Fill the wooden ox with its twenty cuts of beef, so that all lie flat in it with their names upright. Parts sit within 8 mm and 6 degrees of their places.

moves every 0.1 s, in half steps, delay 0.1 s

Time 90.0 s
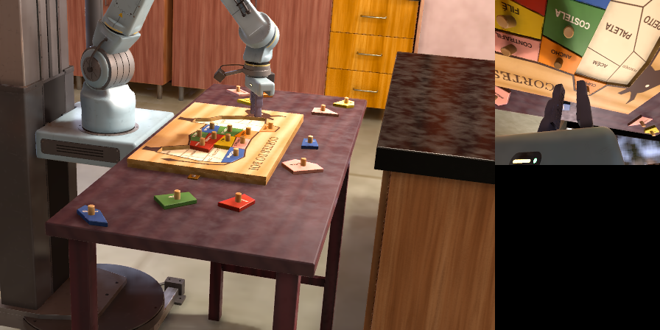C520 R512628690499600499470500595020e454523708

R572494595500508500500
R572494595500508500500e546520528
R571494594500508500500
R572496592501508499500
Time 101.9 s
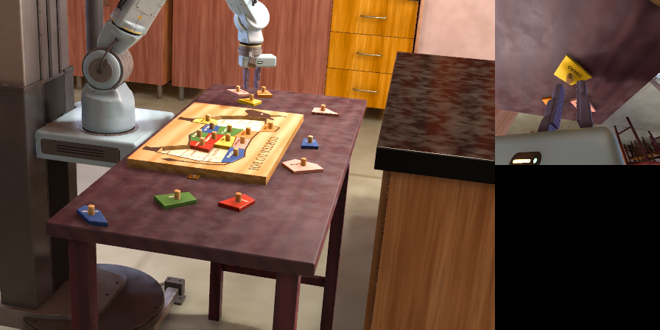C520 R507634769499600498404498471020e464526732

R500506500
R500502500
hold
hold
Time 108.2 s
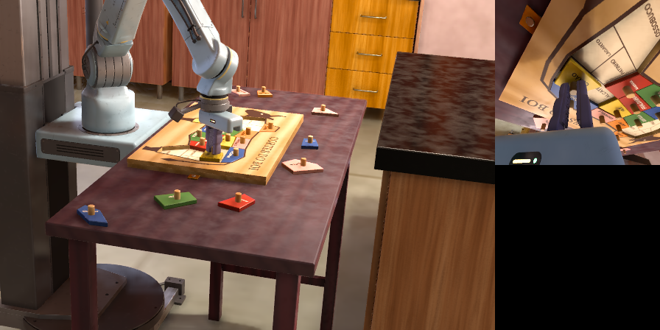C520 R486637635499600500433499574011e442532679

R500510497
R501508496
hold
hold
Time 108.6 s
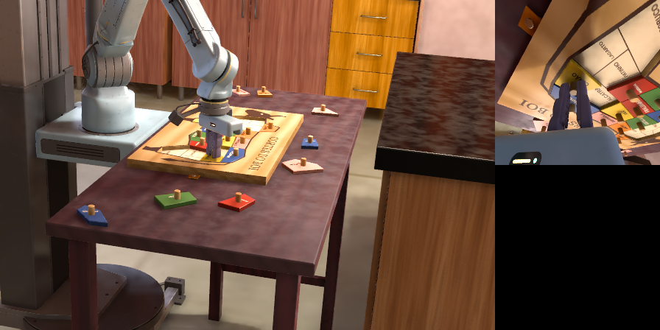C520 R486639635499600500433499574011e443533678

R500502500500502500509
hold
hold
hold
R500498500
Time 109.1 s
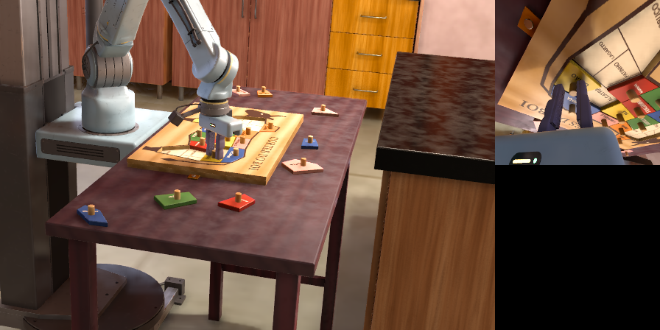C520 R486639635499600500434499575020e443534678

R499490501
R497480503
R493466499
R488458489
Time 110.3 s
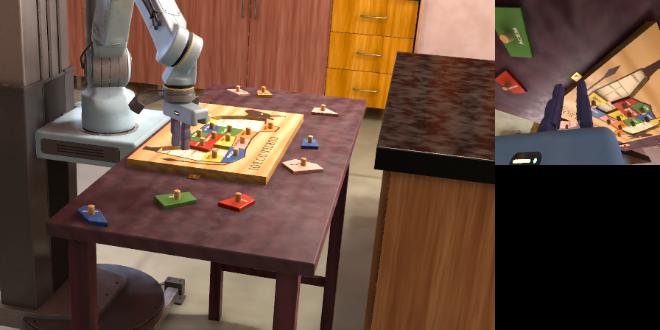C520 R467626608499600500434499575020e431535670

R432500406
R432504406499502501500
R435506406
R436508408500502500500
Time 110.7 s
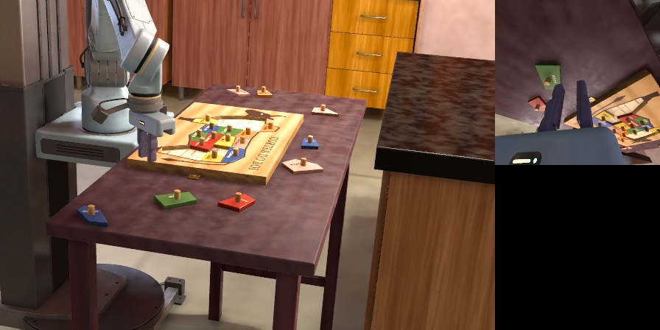C520 R452626588499600500435499576020e426545659

R433514408
R436524411500502500500
R446532423
R458534440
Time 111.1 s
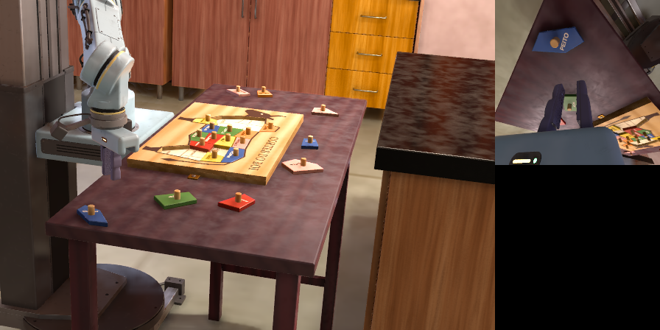C520 R438629568499600501436499577020e421562646

R474528464
R488520483
R499510496
hold
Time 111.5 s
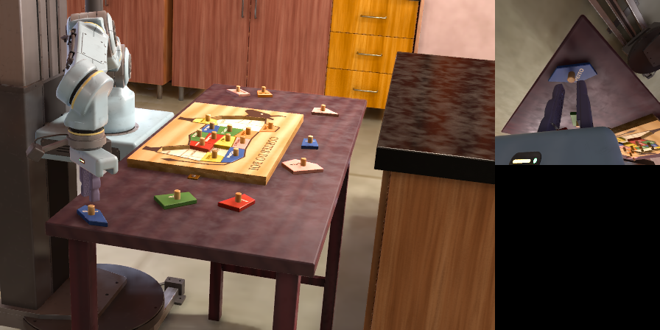C520 R432635559499600501436499577020e420576639

R500500500500502500500
hold
hold
hold
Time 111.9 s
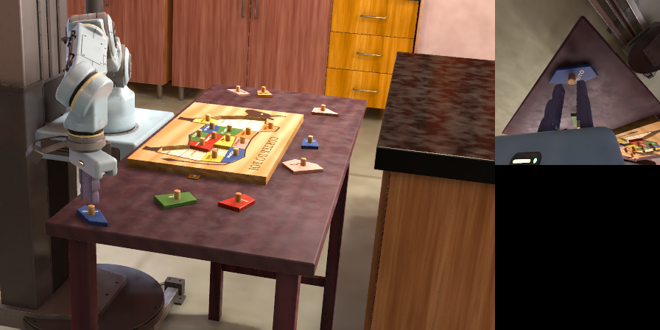C520 R432635559498600501437499578020e420576639

hold
hold
R501500501
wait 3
R500506500
R500514500
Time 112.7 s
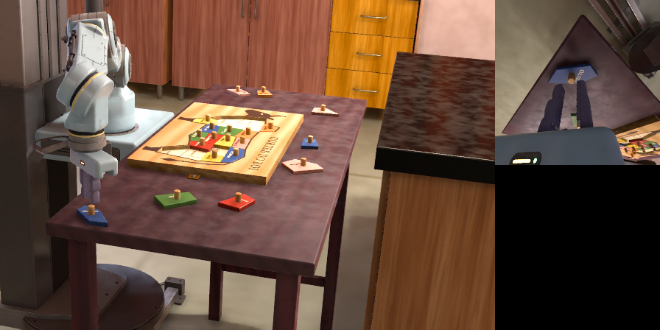C520 R432635559498600501437499578020e420576639

R499520499
R500524497
R503522497
R503516497
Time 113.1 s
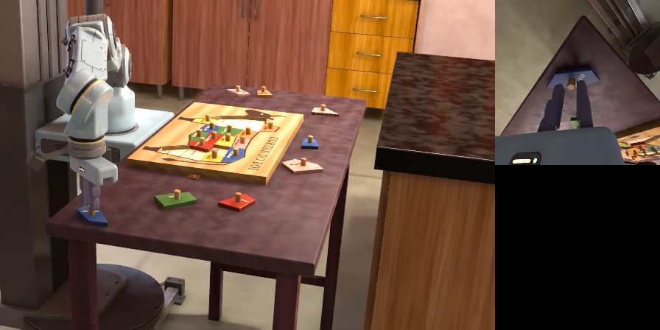C520 R432639559498600501437499578020e420577638

R501506499
hold
R500500500499500499489
hold
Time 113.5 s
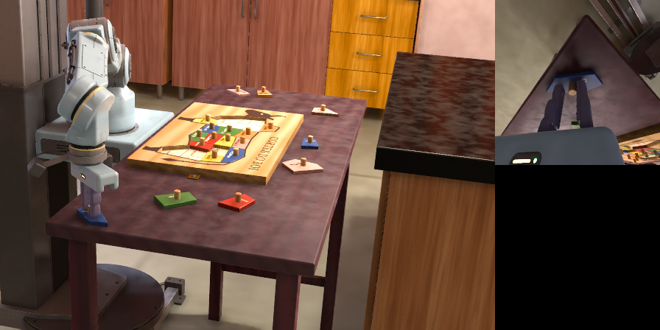C520 R433641559498600501437499578020e420578638

hold
hold
hold
R500498500500500500497
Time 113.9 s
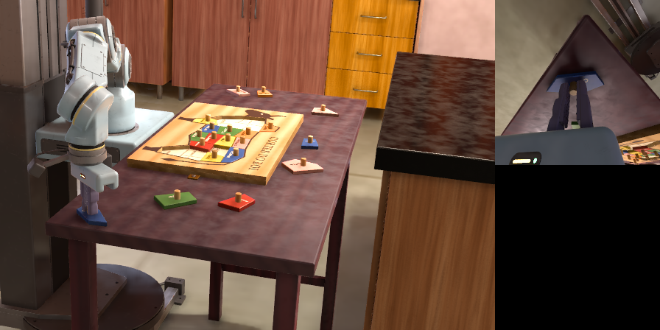C520 R433641559499600500437499578011e420578638

hold
R500500500
hold
R500498500
R500484500
R500468500
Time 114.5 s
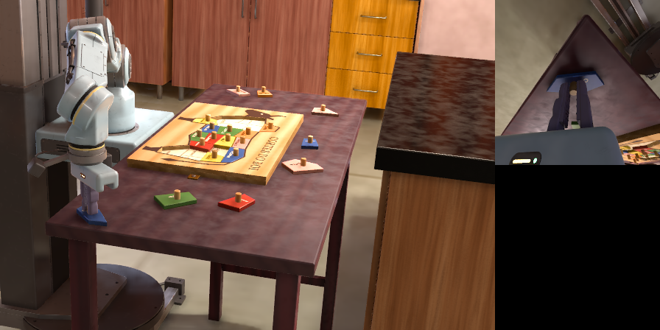C520 R433641559499600500437499578011e420578638

R501450504499498501500
R503440511501496501500
R513442532501492501500
R524456556500486500500
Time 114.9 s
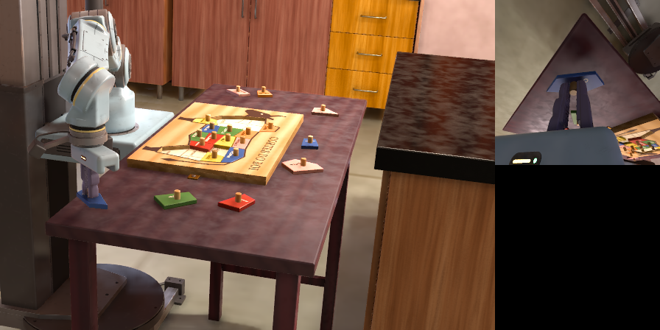C520 R433631560498600500436499577011e420574640

R532472576500482500500
R533488581500482500500
R537494588500480500500
R541492601500476500500
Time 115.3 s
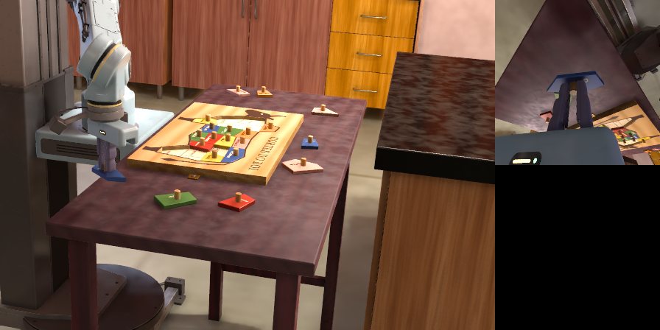C520 R439625574498600500427499568011e420554651

R544494610500474500500
R543496614500472500500
R543496614503474500500
R546496614503474500500
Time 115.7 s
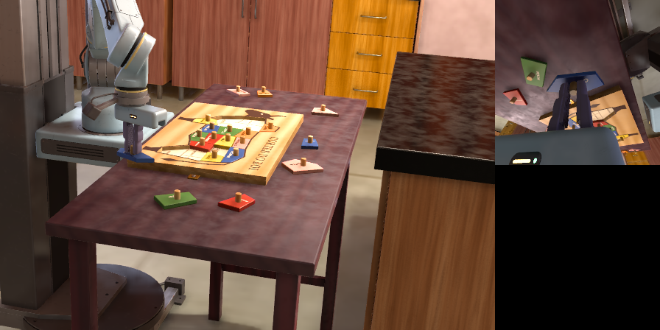C520 R448624597499600499415499553011e421537666

R546496611500474500500
R544496612500472500500
R544498612501474501500
R544500612501474501500
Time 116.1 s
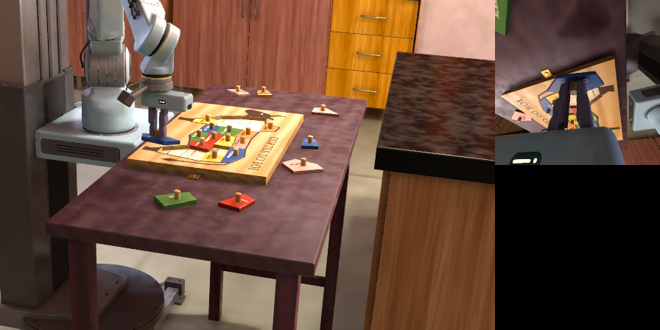C520 R457623622499600499406499535011e422526680

R544500612501474499500
R543502611501474499500
R544502615500472500500
R544502612500474500500
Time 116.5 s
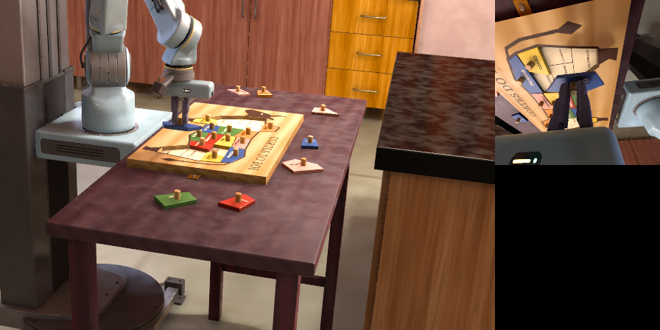C520 R467623647499600499401499516011e425520693

R544502612501474501500
R543504611501474501500
R543504611501474499500
R543506614501474499500
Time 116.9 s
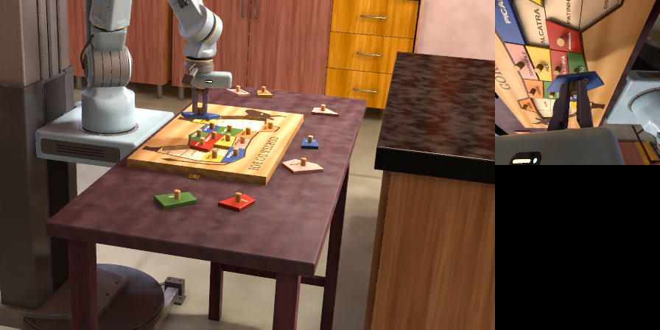C520 R476624671498600499400498495011e428516704

R544506612500474500500
R546506614501474501500
R541510607503474500500
R536518593501478499500e530508501
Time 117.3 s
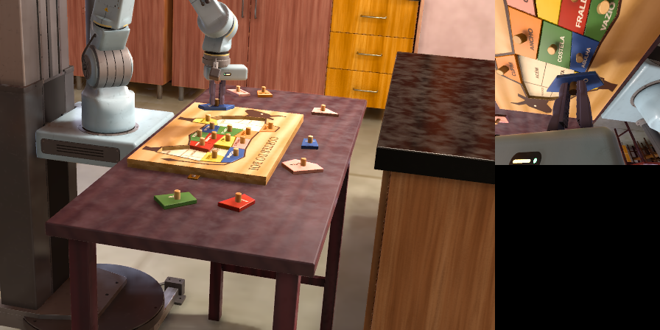C520 R486625696499600499403498476011e432515711

R528524572501484499500
R516532544500490500500
R509532520
R503526506
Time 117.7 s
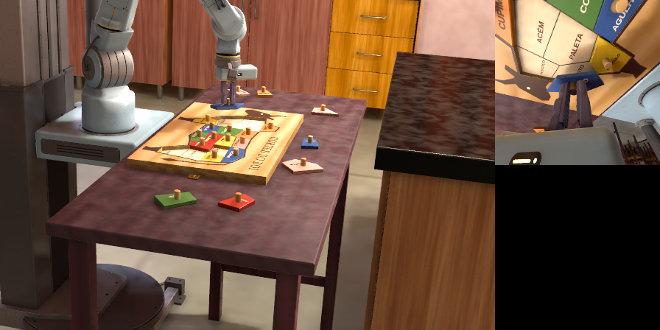C520 R492630711499600499407498463011e439517711

R500518500
hold
R500502500
hold
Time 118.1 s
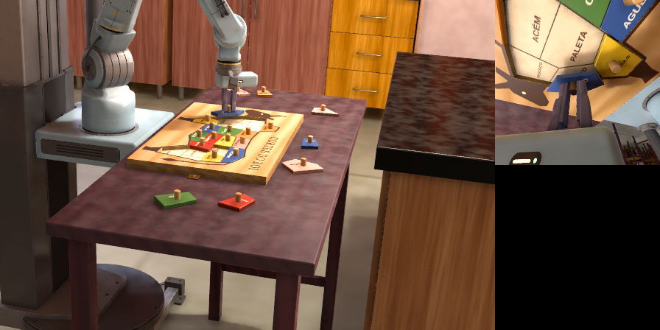C520 R492634712499600498407499463011e443519709

hold
R501502499503500500500
R503504497
R506508497
R503510500501500499500
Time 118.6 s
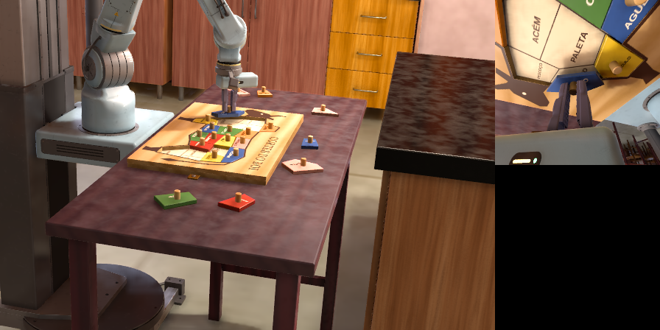C520 R492635712499600500407499463011e443519708

R500512500
R497510500
R499510501
R496510501500498500500
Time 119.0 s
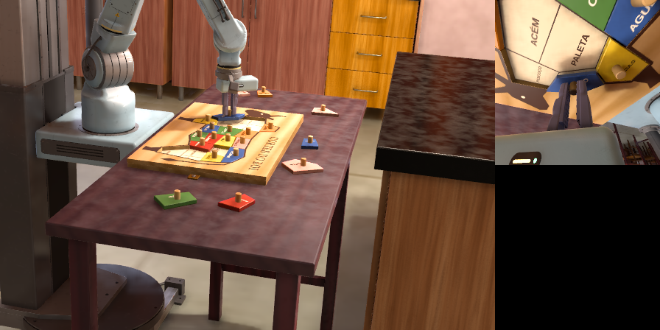C520 R493637712500600500407500463011e445520707

R496510501
R497506500
hold
hold
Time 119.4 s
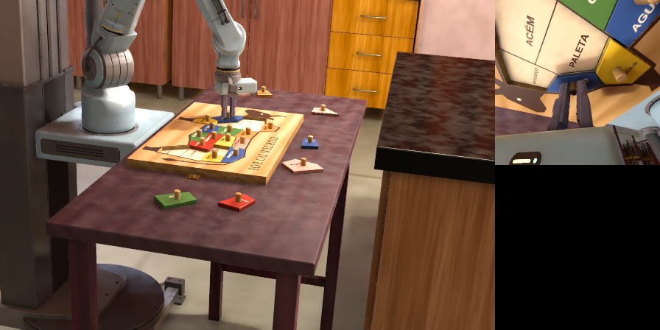C520 R492639712500600500407500462011e446521707

R500500500
hold
hold
hold
R500500500500500500509
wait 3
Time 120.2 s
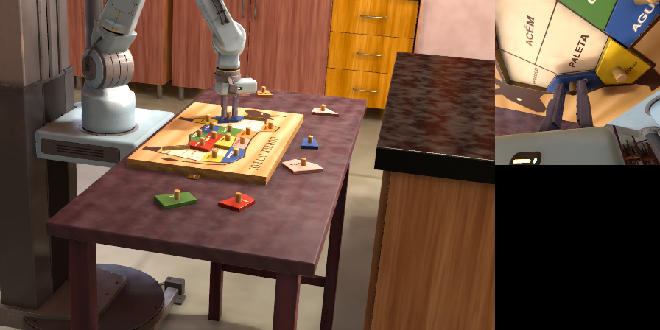C520 R492639712500600500407500462020e446521707

R499496499
R496488499
R496478501
R499464510
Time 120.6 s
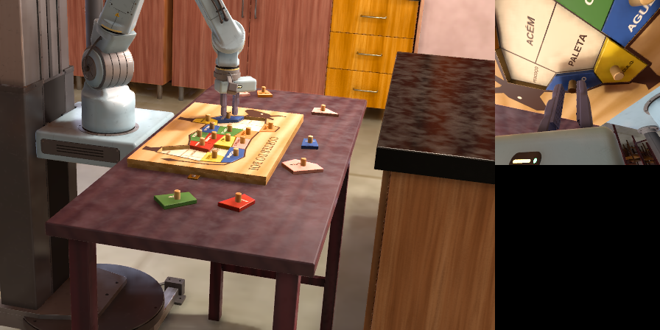C520 R491637712500600500407500462020e445520707

R508458527500504500500
R517460558500510500500
R526470586499514501500
R533478607499518501500
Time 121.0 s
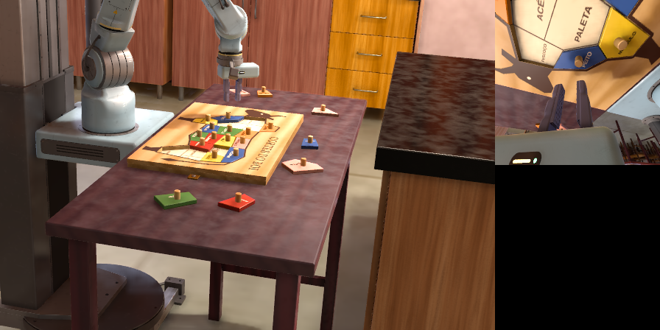C520 R494629721500600500406500467020e440517713

R535488617500520500500
R537494622500520500500
R537496622500520500500
R536498621500520500500
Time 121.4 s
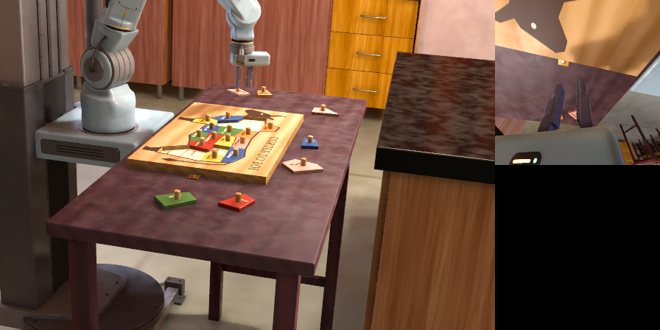C520 R502626746499600499402499481020e447518721

R535500622501520499500
R536504621500520500500
R537510617500520500500
R536518618500520500500
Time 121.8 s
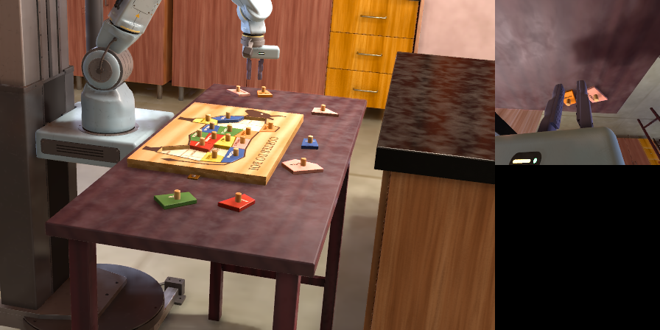C520 R510627772499600498400499496020e459523731

R532526611500518500500
R527534590500516500500
R521534565500512500500
R512526534
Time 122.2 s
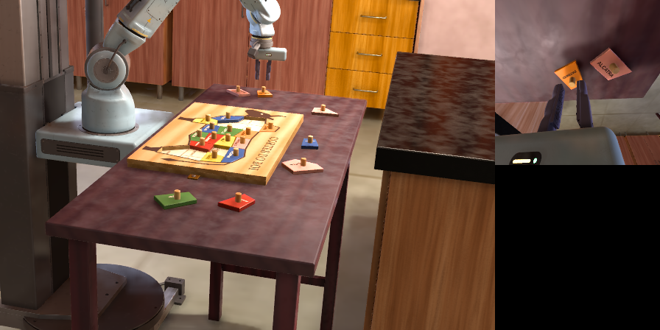C520 R516633794499600498400499509020e472532745

R504516513501502499500
R500508503
hold
hold
